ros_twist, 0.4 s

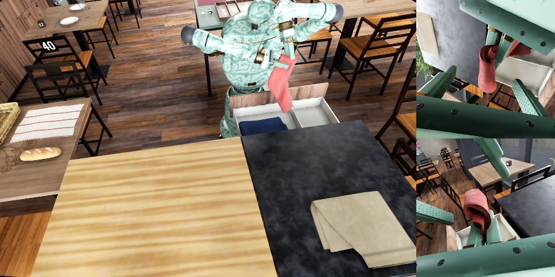R 518 77 1077, 28 91 -30, 96 -29 1, 5. L 509 93 1118, 49 12 -86, -87 14 -47, 100. Base. Camera 1580 -350 1780, -68 0 -74, 10 99 -9

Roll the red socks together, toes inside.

right_twist: {linear: {x: 0.000, y: 0.000, z: 0.000}, angular: {x: 0.00, y: 0.00, z: 0.00}}
right_gripper: {position: 0.005}
left_twist: {linear: {x: 0.007, y: 0.045, z: 0.014}, angular: {x: -0.10, y: 0.03, z: -0.04}}
left_gripper: {position: 0.100}
cmd_vel: {linear: {x: 0.000, y: 0.000}, angular: {z: 0.000}}
